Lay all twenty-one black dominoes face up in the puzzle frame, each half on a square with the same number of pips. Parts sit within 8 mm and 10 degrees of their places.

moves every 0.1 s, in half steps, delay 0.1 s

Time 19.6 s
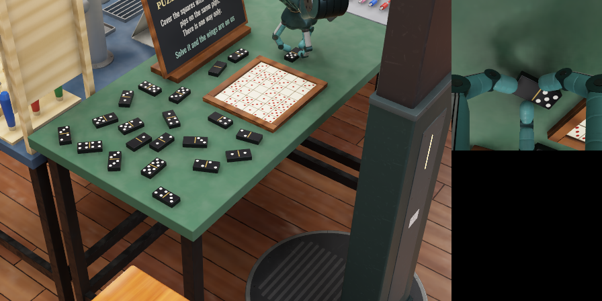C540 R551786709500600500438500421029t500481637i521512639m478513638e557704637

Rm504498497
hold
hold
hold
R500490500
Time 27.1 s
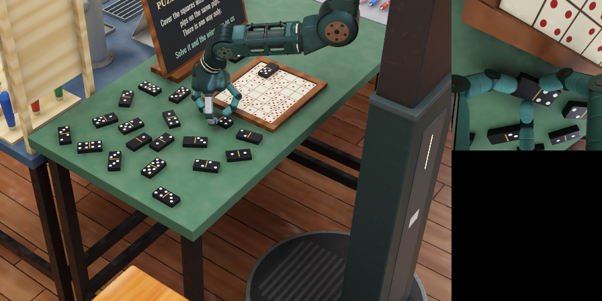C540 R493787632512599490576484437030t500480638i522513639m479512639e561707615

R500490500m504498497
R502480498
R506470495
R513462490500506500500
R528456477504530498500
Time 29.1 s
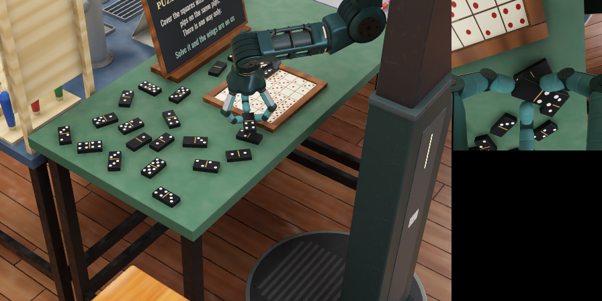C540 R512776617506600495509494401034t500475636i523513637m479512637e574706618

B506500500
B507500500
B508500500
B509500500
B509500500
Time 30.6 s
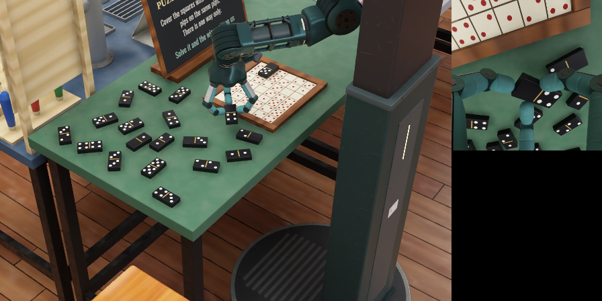C540 R501776626506600495509494401034t500475636i523513637m479512637e562706627

B507500500
B506500500
B505500500
B504500500
hold
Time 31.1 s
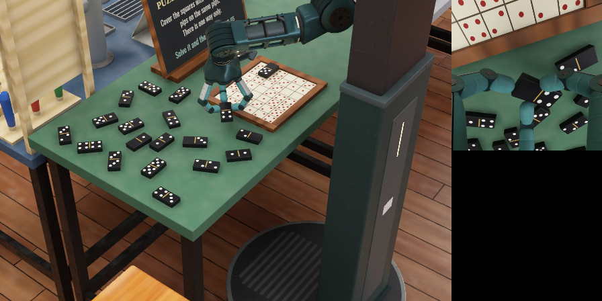C540 R498776628506600495509494401034t500475636i523513637m479512637e560706629

B501500500
B508500500
B521500500
B531500500
R493502505500500498500 B530500500
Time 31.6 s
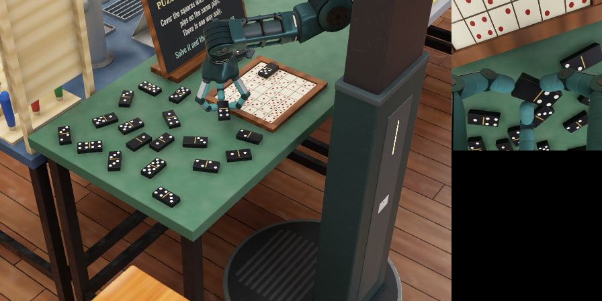C540 R495775631505600495509495401034t500475636i523513637m479512637e554706634

B517500500
hold
hold
hold
hold
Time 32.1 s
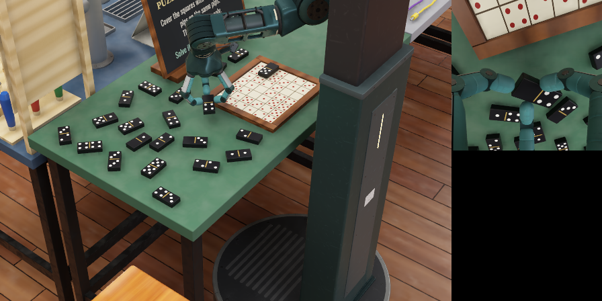C540 R489775636506600495509494401034t500475636i523513637m479512637e550706636

hold
hold
hold
hold
hold
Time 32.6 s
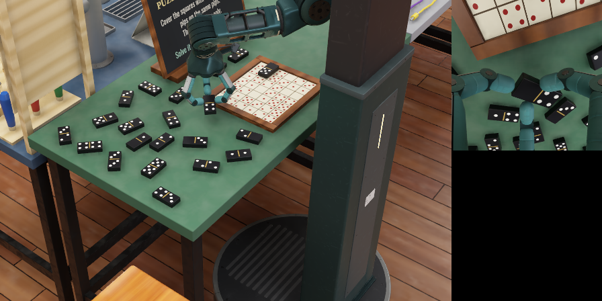C540 R488776636506600495509494401034t500475636i523513637m479512637e550706636

hold
R507490525502522500500
R516480553504548502500
R533480579508574503500
R549486595511590505500
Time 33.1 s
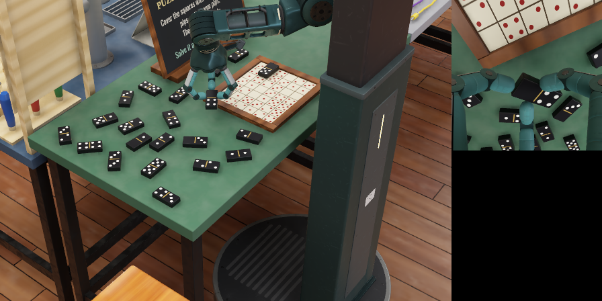C540 R491773643504600496485496401034t500475636i523513637m479512637e552706634

R561492596509598507500
R568498589507600507500
R575500578507602507500
R580500567505600507500
R589500554503598508500
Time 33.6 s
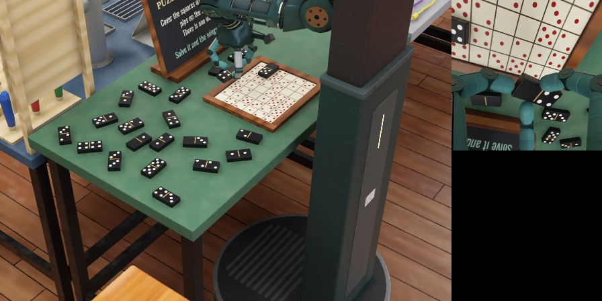C540 R508771667495600501413497451034t500475636i523513637m479512637e553705625

R595502540503594508500
R596506527501586508500
R595510517499580510500
R592520510499578510500
R583530505499572508500
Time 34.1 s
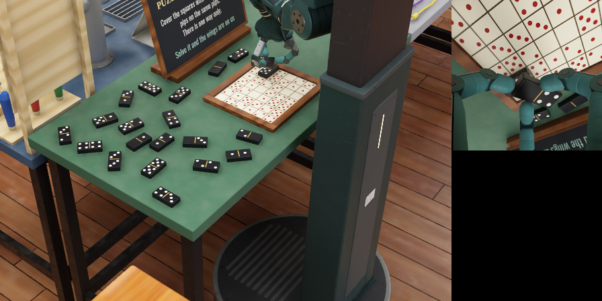C540 R533773676489599507406487530034t500475636i523513637m479512637e545705615

R557532502499552506500
R532528496498532504500
R514518496498516502500
hold
hold
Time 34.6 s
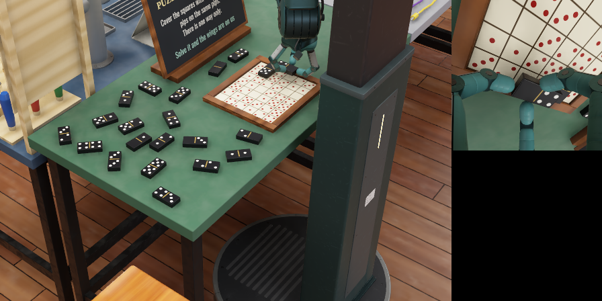C540 R544780676486599510423483561034t500475636i523513637m479512637e540705617

hold
hold
hold
R500504504500496500500
R501510506500492500500
R500514504
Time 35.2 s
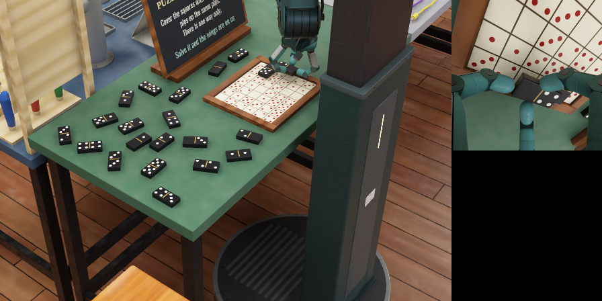C540 R544781676486599509421483559034t500475636i523513637m479512637e540705617

R498516500
R498516500
R498514502
R500510504
R500506504
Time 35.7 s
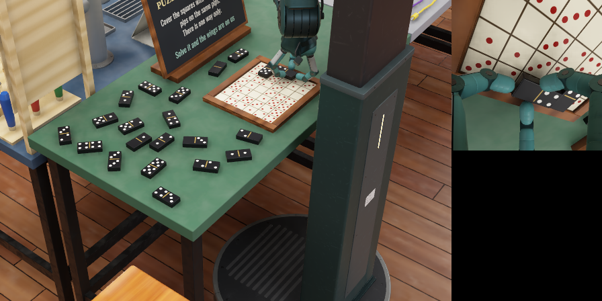C540 R543785677486599509420483558034t500475636i523513637m479512637e540706619

hold
R500500502
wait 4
Rt500498500i499499498m501500498
Rt500495500i502501499m497502499
Rt500494501i504503500m494503500
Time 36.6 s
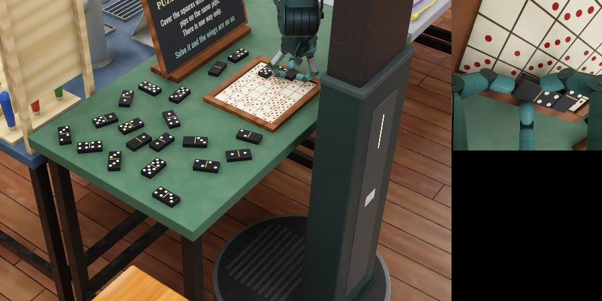C540 R544785677486599509420484558035t500474636i523513637m479512636e540706619

Ri505503500
Ri503502500
R500498500t500499500
R500490500
R498480498500498500500
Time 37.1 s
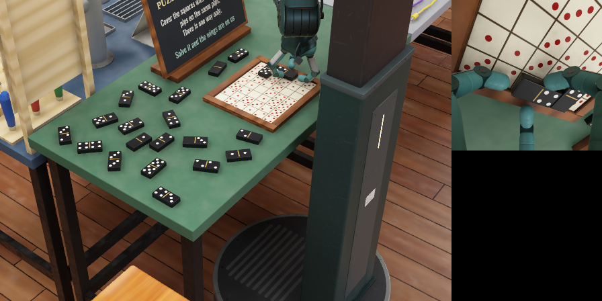C540 R544784678486599509420483558046t500469637i527516637m473515637e540706619

R487472495500488498500
R469466491500476496500
R440466487499456494500
R417470481499438492500
R405480475499430492500
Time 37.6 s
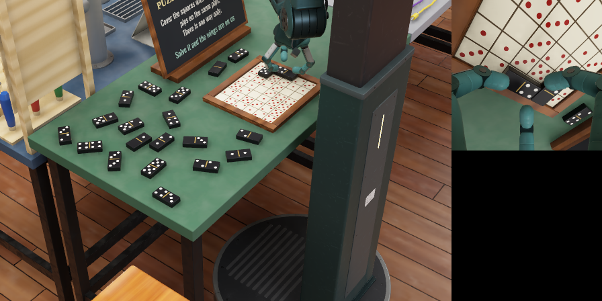C540 R534776675489599506408487537046t500469637i527516637m473515637e546705617

R398488471499428494500
R394492470500422498500
R389494464500416498500
R383498459502410500500
R378500455502406500500
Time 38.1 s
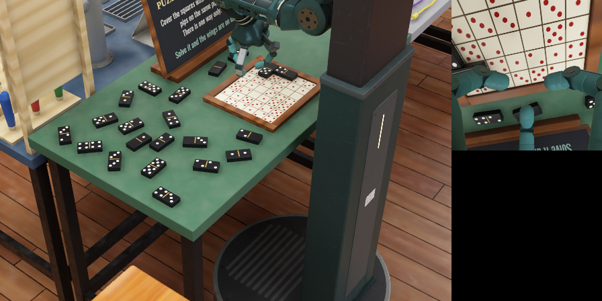C540 R507773666493600500406493466046t500469637i527516637m473515637e550706628

R376500456502404498500
R376498456500406498500
R376498454498406500500
R378498455498406500500
R378500455498404500500
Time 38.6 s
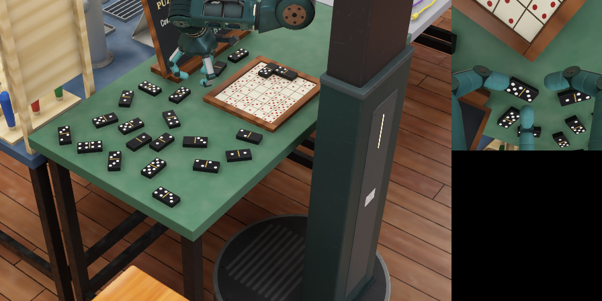C540 R474773653497600496466495406046t500469637i527516637m473515637e534707634

R378500455498404500500
R378500453496402502500
R376500454494402503500
R376500454494402503500
R382502457494408505500
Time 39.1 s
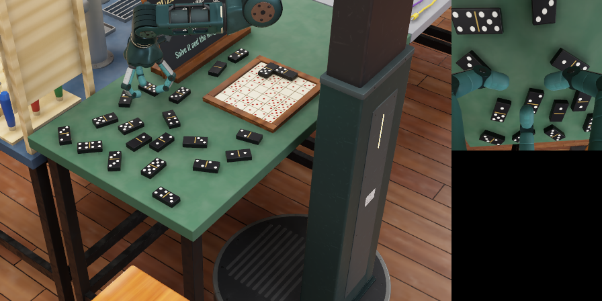C540 R442773640503600493552492415046t500469637i527516637m473515637e512702632

R408504468494426505500
R437504481494450505500
R469502491496476502500
R490500499498494502500
hold
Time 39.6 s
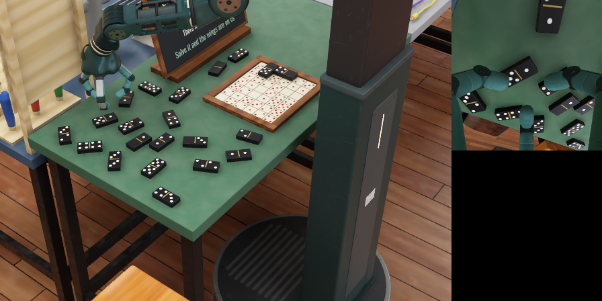C540 R425774633506599491586490450046t500469637i527516637m473515637e500697632

hold
hold
hold
hold
hold
R502524500
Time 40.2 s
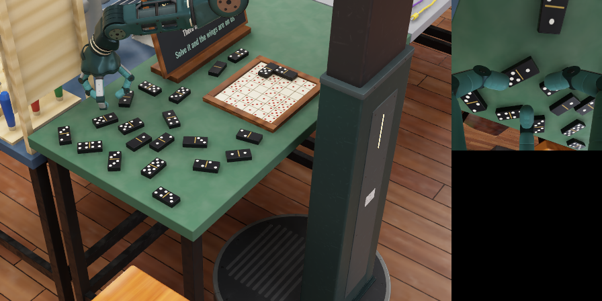C540 R425774633505599491586491450046t500469637i527516637m473515637e501698632

R502548498
R502556496
R502548496
R502534496
R502516498
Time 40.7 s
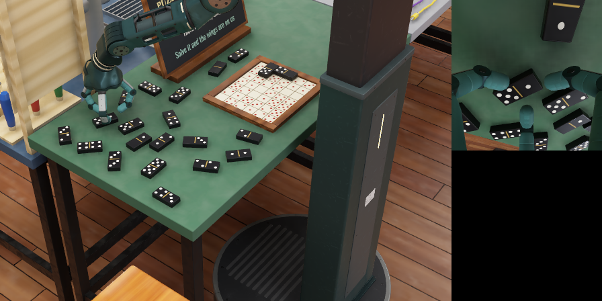C540 R425786632505599491586491450046t500469637i527516637m473515637e494694631

hold
hold
R500500500
hold
hold
Rt500501500i498499500m503498500
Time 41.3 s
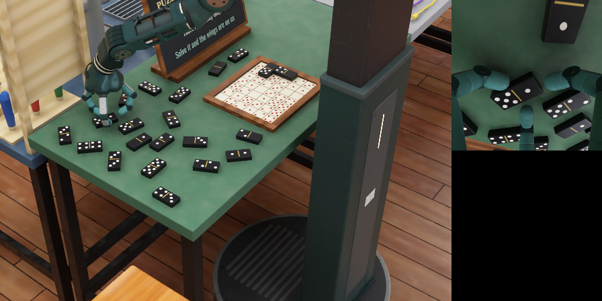C540 R425787632505599491586491450046t500469637i527516637m473515637e494694631

Rt500507500i493496500m508496500
Rt500510500i490494500m511494500
Rt500512500i490494500m511494500
Rt500499499i498499499m502499498
Rt500500497i500500498m504498495
